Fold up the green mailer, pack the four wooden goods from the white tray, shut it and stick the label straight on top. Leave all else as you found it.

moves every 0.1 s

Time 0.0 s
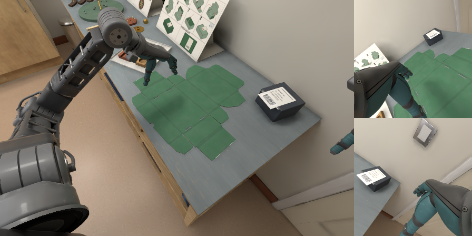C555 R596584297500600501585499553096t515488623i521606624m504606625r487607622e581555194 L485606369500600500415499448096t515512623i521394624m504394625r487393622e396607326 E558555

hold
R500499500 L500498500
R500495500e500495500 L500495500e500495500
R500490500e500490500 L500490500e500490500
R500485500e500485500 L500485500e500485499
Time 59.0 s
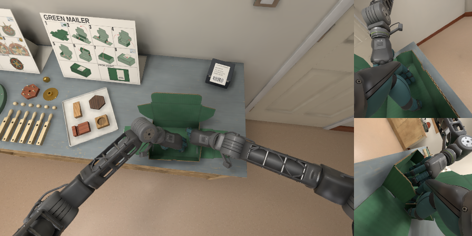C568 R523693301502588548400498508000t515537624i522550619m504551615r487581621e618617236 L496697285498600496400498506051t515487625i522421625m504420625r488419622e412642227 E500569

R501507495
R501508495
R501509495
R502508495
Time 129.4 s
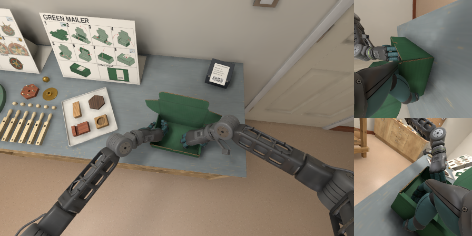C568 R519697290501600494400501502053t516508624i521577625m504575623r488574622e609623241 L478692311511560579403488522023t515470625i523428628m505434625r487435622e403642206 E500569

Lm499501501
Li499513498
hold
hold
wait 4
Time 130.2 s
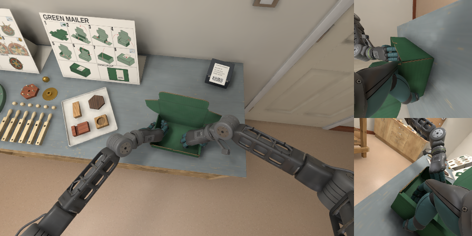C568 R519697290501600494400501502053t516508624i521577625m504575623r488574622e609623241 L478693311511560579403488522021t515470625i521432628m504435626r487435622e403642206 E500569

L496501502502500500500
L496503502504500500500
L495504502505500501500
L496504502504500502500
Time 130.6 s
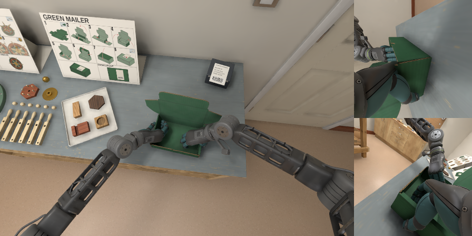C568 R519697290501600494400501502053t516508624i521577625m504575623r488574622e609623241 L478693311511556582403487522021t515470625i521433627m504435626r487435622e403642205 E500569

L495505502
L495506502
L495507502
L495508502502500501500
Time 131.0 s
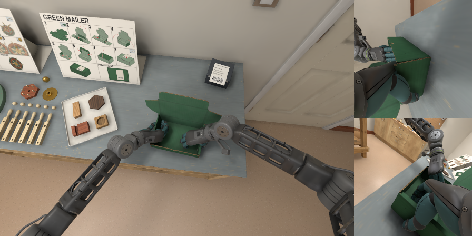C568 R519697290501600494400501502053t516508624i521577625m504575623r488574622e609623241 L478694311510557582403486521019t515470625i521435627m504435626r487435622e403642205 E500569

L494508501
L494508501
hold
hold
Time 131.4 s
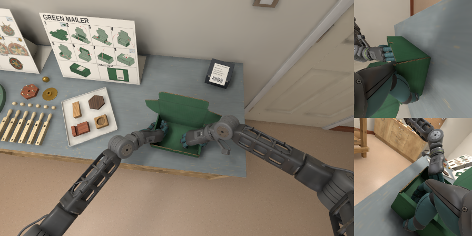C568 R519697290501600494400501502053t516508624i521577625m504575623r488574622e609623241 L478694311509557582403485521019t515470625i521436627m504435626r487435622e404643205 E500569

hold
hold
hold
L495508501
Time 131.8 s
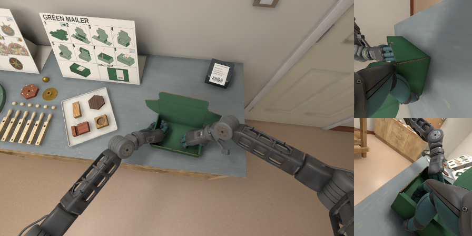C568 R519697290501600494400501502053t516508624i521577625m504575623r488574622e609623241 L478694311508557581403485520019t515470625i521436627m504435626r487435622e404643205 E500569

L496509500504502501500
L496510500504502502500
L496510500504502502500
L496511499504502502500i500505499
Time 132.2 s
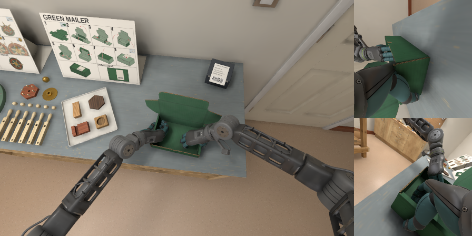C568 R519697290501600494400501502053t516508624i521577625m504575623r488574622e609623241 L478695311506557582404482520018t515470625i521439626m504435626r487435622e406643205 E500569

L496511499i500506498
L497512499t500501499i499507498
L497512499504503500500t500503500i499507498
L496512499t500504500i499507497
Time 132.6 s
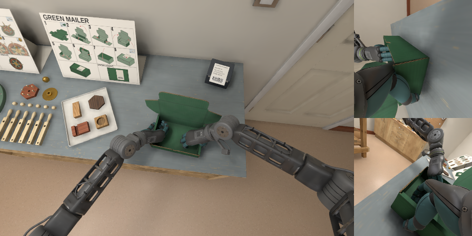C568 R519697290501600494400501502053t516508624i521577625m504575623r488574622e609623241 L478695311505558581404480520018t515471625i520442625m504435626r487435622e407644204 E500569

Lt501504501i500508497
Lt502501501
Lt502496501
hold
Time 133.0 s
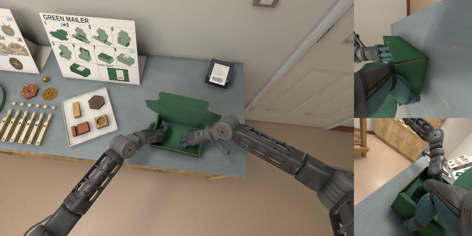C568 R519697290501600494400501502053t516508624i521577625m504575623r488574622e609623241 L478696311505558581404480520019t516473626i520443625m504435626r487435622e407644205 E500569

hold
L496511499t501498498
hold
Lt500500498
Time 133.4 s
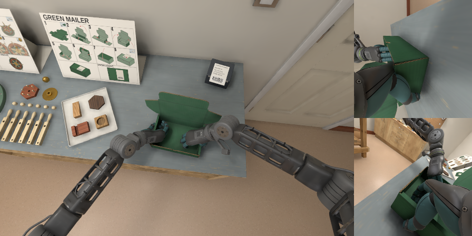C568 R519697290501600494400501502053t516508624i521577625m504575623r488574622e609623241 L478696311505559581404480520016t517470624i520443625m504435626r487435622e406644205 E500569

Lt500501499
L496513499t499502501
L496515499505502498500t500499501
L496517499
L496519499
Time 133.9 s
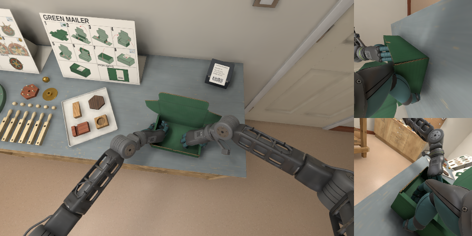C568 R519697290501600494400501502053t516508624i521577625m504575623r488574622e609623241 L478696311505559581404481519017t517471625i520443625m504435626r487435622e407644205 E500569

L496519499506503498500
Lt500498500
hold
Lt500499501
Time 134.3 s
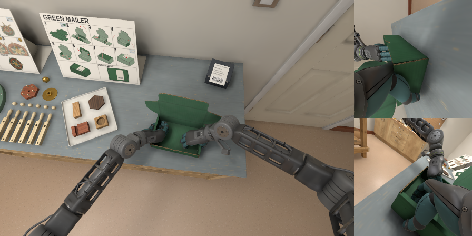C568 R519697290501600494400501502053t516508624i521577625m504575623r488574622e609623241 L478697311504560580403482519017t516471626i520443625m504435626r487435622e407644205 E500569

Lt500499501
hold
Lt501485498i500511495
Lt503475494i500514494
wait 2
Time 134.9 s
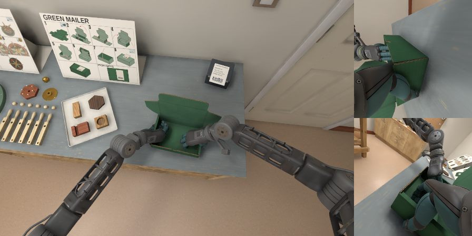C568 R519697290501600494400501502053t516508624i521577625m504575623r488574622e609623241 L478696312505560580403482519009t517463625i521443625m504435626r487435622e407644205 E500569

hold
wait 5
L497510498507504498500
L497503498507504497500e489495501
L498497498507504497500
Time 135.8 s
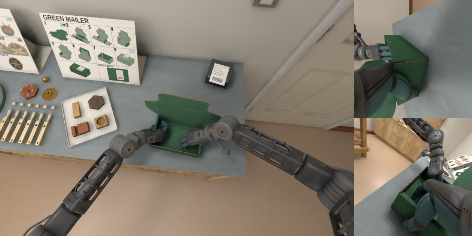C568 R518689296501600494400501502053t516508624i521577625m504576623r488574622e608615247 L477688318506559580403483520009t518463625i521443625m504435626r487435622e405636212 E500569

L498493498505504497500
L499492499504503496500
L501493500503502496500t498483494
L501494500t497481494
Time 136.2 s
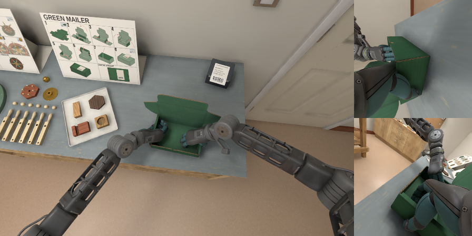C568 R518696290501600494400501502053t516508624i521578625m504576623r488574622e609623242 L477694312509558581403486521008t522463625i521443625m504435626r487435622e404643205 E500569

Lt497480493
L501497499501501499500t497479493
hold
Lt497484495i499510496
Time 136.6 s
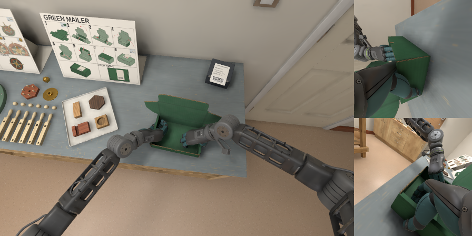C568 R518696290501600495400501502053t516508624i521578625m504575623r488574622e609623241 L477694312510557582403486521008t522462626i521443625m504435626r487435622e403642205 E500569

L500501498t499495499i500504499
L500503498t500501500i500499500m500499500r500499500
Lt500503500i500497500m500496500r500496500
Lt499505499i500495500m500494500r500494500
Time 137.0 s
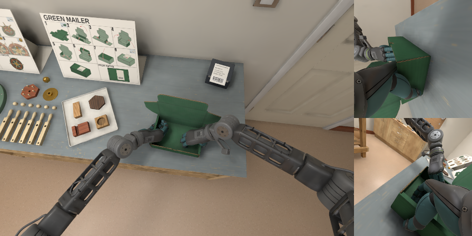C568 R518697290501600495400501502053t516509624i521578625m504576624r488574622e609623241 L477694312510556582403487521013t523465626i521441625m504433626r487433622e403642205 E500569

Lt496520498i500482500m500485500r500485500
Ri500501501 Lt494524497i500480500m500484499r500486500
Rt499503501 Lt495518498i500485500m500490499
L499502499t496507499m500499499r500498500
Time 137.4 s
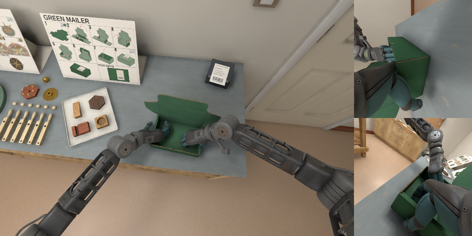C568 R518697290501600495400501502054t516508625i521578625m504576624r488574622e609623241 L477694312510557582403487521052t517487624i521422625m504418625r487418622e403642205 E500569

Lm500503500
Rt500507499i500498500m500501501 Lt499499501r500502500
Rt500512499i500496500m500500501
Rt500517498i500492500m500498501
R504513496t500515499i500494500m500499501r500501500 L500496499t499512500i500487500m500488500r500488500
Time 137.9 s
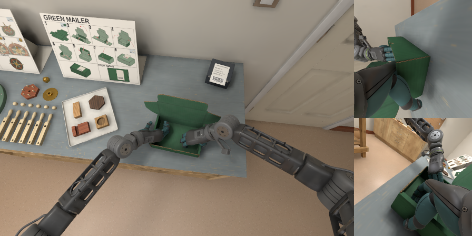C568 R518697290501600495400501502052t516510624i521578625m505576623r488574622e609623241 L477694312510557582403487521050t516486625i521421625m504421625r487420622e403642206 E500569

R504509496t500509500i500499501m499503502r500505500 L500487499t500520500i500477500m500477500r500480500
R503499495t499502500i500504501m499507502r500510500 L499475499t500520500
R502483495t499499500i500505500m500508501r500510500 L499464499t500513499r500488499e497499496
R500467496t499496500i500505500m500506501 L497459498497498499500r500494500e499500495
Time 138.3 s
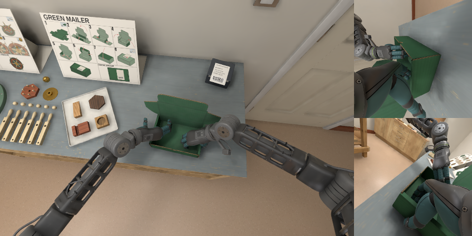C568 R519694289504600494400504502054t515512624i521581626m504582625r488582622e610622242 L477685311510557582403487521094t515507624i522399625m503398625r487400622e402642205 E500569

R499457500t500497500m500503500 L493459498492494497500
R502457498500502499500 L486468497487488495500
R505458496501506500500 L480482495482484494500
R516467495503513502500 L478492494478482493500
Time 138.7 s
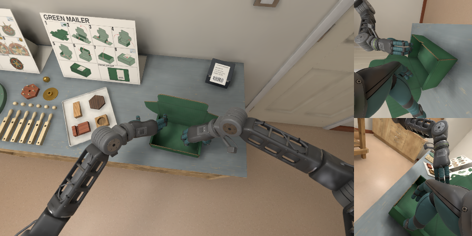C568 R520676288504600495400505506060t515510624i521584626m504585625r487585622e616616242 L472672310503570572400495509096t515509624i521398625m503398625r487397622e403642202 E500569

R526481494504521504500 L477496494477481493500
R534493492505527505500m500499500 L476497494477481493500e509504499
R536498492506529505500 L475498494477481493500e509503501
R535499492506529505500 L475497495478481493500e506502504
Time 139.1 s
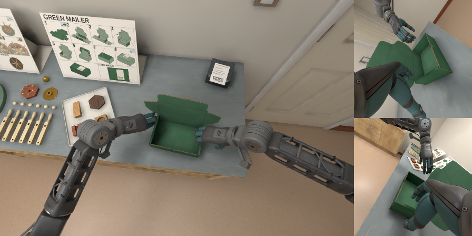C568 R532671285498600502408497540060t515510624i521584626m504584625r488585622e630607227 L461671306496589545402504482096t515509624i521398625m504398625r487397622e406643202 E500569

R534499492506529506500 L474497496478481494500e504502506
R535499491506529506500 L472499497478480493500
R535499492506528505500 L470500499479479493500
R534499492506528505500 L465501502483477494500
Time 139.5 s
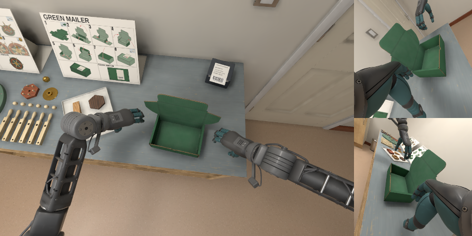C568 R547670282492599512432486572060t515510624i521584626m504584625r488585622e638596211 L450670303497599514412504453096t515509624i521398625m504398625r487397622e407644205 E500569

R534500492506529505500 L458502507487474495500
R527500493505523504500 L452505511492472497500
R513500497503512502500 L449506517497471499500e504502496
L446507520500470500500e507503497
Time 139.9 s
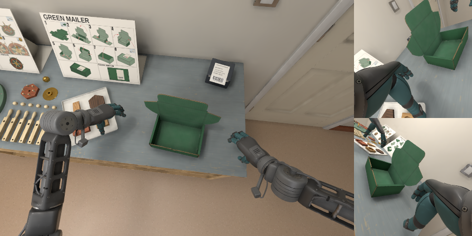C568 R557669280492597521458477588060t515510624i521584626m504584625r488585622e641589204 L431672307500600500436500423096t515509624i521398625m504398625r487397622e407644204 E500569

L446508520500470500500e507503500
L445508519500470500500e506502504
L446507520501470501500e507502509
L446507521501469501500
